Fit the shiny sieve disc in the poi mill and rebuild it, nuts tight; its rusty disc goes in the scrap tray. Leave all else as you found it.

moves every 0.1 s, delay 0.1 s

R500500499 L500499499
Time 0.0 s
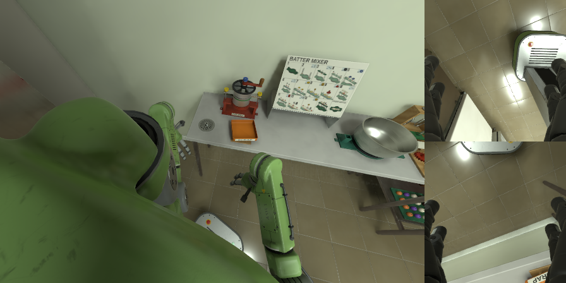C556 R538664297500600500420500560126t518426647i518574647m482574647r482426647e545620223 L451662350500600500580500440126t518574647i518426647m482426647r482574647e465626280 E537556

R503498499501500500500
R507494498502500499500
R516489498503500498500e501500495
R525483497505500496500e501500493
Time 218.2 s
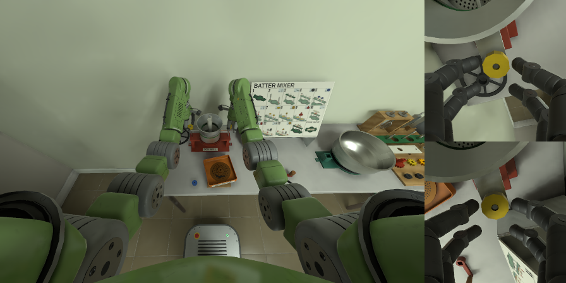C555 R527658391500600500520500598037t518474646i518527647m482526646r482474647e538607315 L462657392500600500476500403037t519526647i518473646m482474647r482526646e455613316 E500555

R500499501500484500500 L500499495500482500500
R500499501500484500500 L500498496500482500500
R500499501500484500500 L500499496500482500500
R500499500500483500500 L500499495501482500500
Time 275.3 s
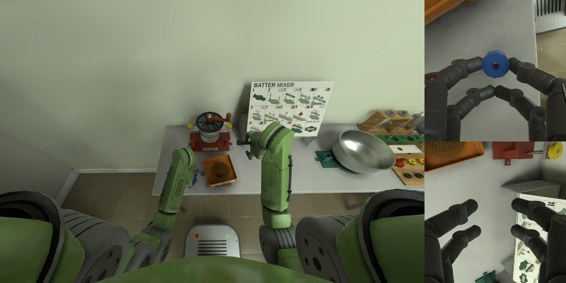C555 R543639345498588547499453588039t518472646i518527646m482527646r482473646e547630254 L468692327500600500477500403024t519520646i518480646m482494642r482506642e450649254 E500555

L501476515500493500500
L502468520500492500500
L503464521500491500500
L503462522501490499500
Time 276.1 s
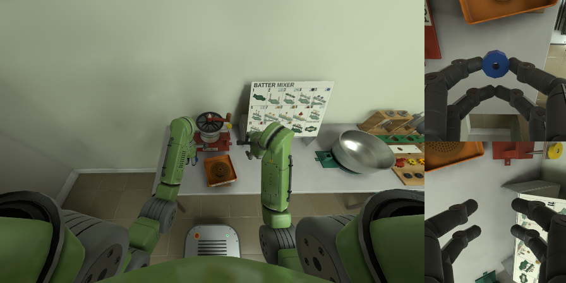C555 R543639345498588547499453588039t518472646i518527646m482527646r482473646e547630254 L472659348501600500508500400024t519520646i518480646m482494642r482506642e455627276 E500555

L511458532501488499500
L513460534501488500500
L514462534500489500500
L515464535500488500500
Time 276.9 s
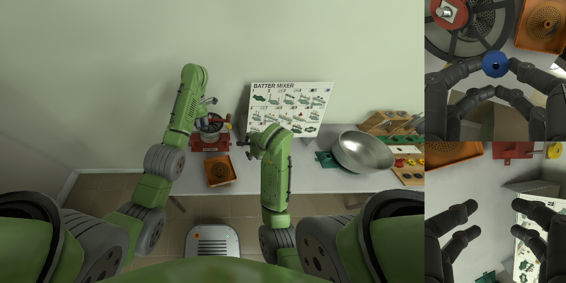C555 R543640345499588547499453588039t518472646i518527646m482527646r482473646e547631254 L486630379501600499543499410024t519520646i518480646m482494642r482506642e465594307 E500555

L516480532501491500500
L512488524501493500500
L507498514501496500500
L502504506
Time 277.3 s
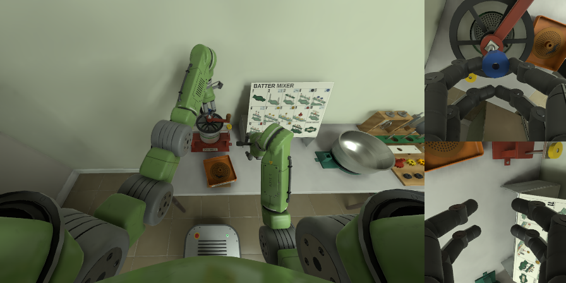C555 R542640345498588547499453588039t518472646i518527646m482527646r482473646e547631253 L490626388500600499551499414024t519520646i518480646m482494642r482506642e469586318 E500555

L500504500501499499500
hold
L499501498501500500500
hold
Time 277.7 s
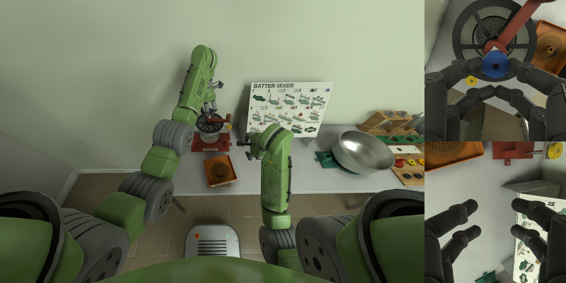C555 R543640345498588547499453588039t518472646i518527646m482527646r482473646e547631253 L491627389500600500552500414024t519520646i518480646m482494642r482506642e469588318 E500555

hold
hold
L499500499
L498501499
L498503499
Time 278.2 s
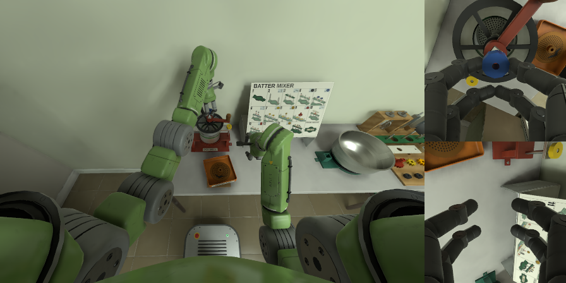C555 R543640345498588547499453588039t518472646i518527646m482527646r482473646e547631253 L490628389500600500552500414024t519520646i518480646m482494642r482506642e469588318 E500555

L498504499
L499504499
L499505499
L499505499
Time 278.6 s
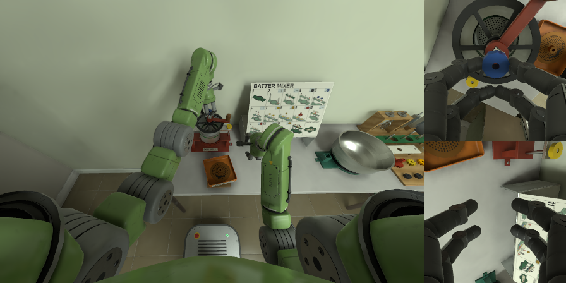C555 R543640345498588547499453588039t518472646i518527646m482527646r482473646e547631253 L490630390500600500552500414024t519520646i518480646m482494642r482506642e469590318 E500555

L499505498
L499505498
L499506499
L499504499
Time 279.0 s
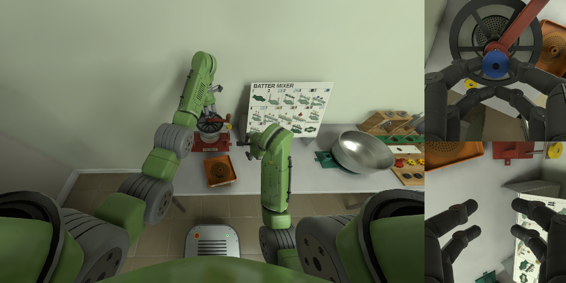C555 R543640345498588547499453588039t518472646i518527646m482527646r482473646e547631253 L490633390500600500552500414024t518520646i518480646m482494642r482506642e469592318 E500555

L499503499
hold
L500500499
hold
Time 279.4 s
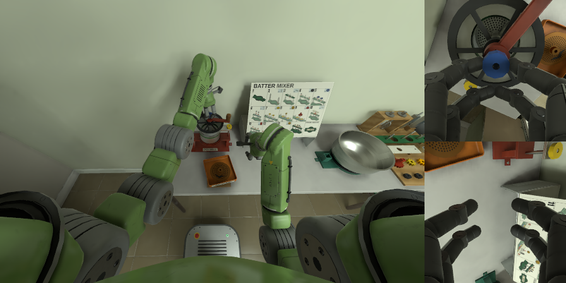C555 R543640345498588547499453588039t518472646i518527646m482527646r482473646e547631253 L490634390500600500552500414024t518520646i518480646m482494642r482506642e469593318 E500555

hold
L499499500500508499500
L498499501500516499500
L499499502501518500500
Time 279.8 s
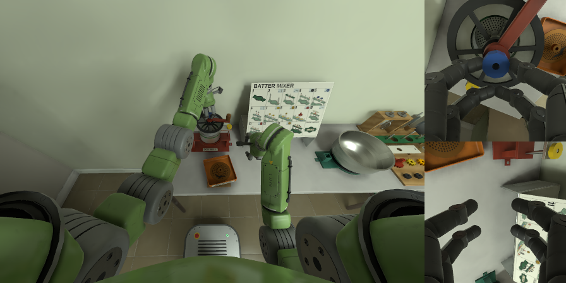C555 R543640345498588547499453588039t518472646i518527646m482527646r482473646e547631253 L490634390501600500541499409024t518520646i518480646m482494642r482506642e469592318 E500555

L499499502501517500500t500488496i500514496m500503499r500496499
L499499501500511500500t500496499i500505499m500501500r500499500
Lt500501500i500499500m500499500r500501500
L500499499t500501500i500499500m500499500
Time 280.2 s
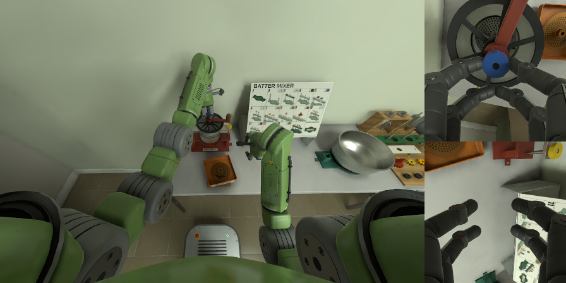C555 R543640345498588547499453588039t518472646i518527646m482527646r482473646e547631253 L490634391501600500525500403027t518522647i518479646m482493642r482507642e469591319 E500555

Lt500501500i500498500m500498500r500502500
Lt500502500i500498500m500497500r500503500
Lt500504499i500496499m500496500r500504500
Li500497499
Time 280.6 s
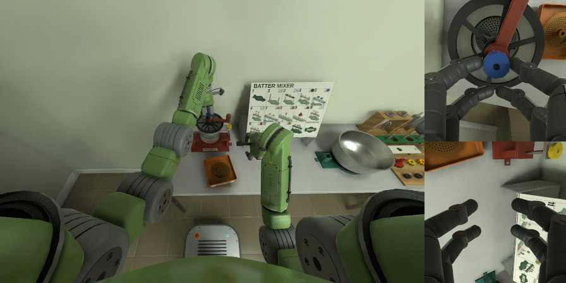C555 R543640345498588547499453588039t518472646i518527646m482527646r482473646e547631253 L490634391501600500526500403033t518525646i518476646m482490642r482510642e469591318 E500555

Lt500501500i500499500m500491502r500509502
Lm500489503r500511503
L498499500i500500501m500489504r500511504
L494498507500500501500m500492503r500508503
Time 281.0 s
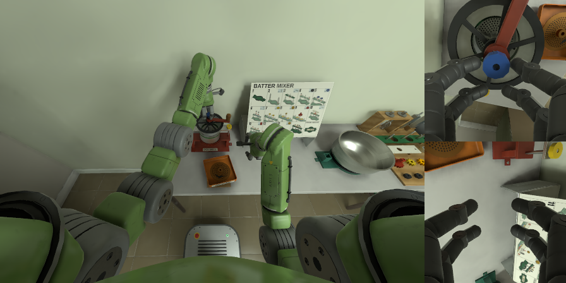C555 R543640345498588547499453588039t518472646i518527646m482527646r482473646e547631253 L489634391501600500526500403034t518526646i518475646m482479645r482521645e468591319 E500555

L488497513i500499500
L483498510r500503501
L481499502t500491499
L496499484t500488498m500499500r500501500
